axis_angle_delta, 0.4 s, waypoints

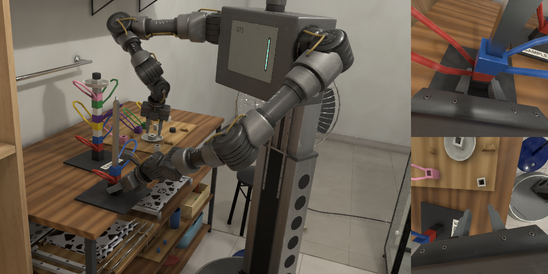R 252 -396 126, -6 -23 -97, -79 60 -9, 37. L 516 -182 32, 43 -69 -58, -85 -53 0, 34. Base. Camera 1027 981 703, -57 -75 -35, -81 58 8

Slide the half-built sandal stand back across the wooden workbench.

right position: 0.3 0.0 -0.1; rotation: 0.10 0.99 0.01 0.2
left position: 4.5 1.0 0.7; rotation: -0.17 -0.48 -0.86 1.1; gripper: 2.6
base: 0.0 0.0 0.0
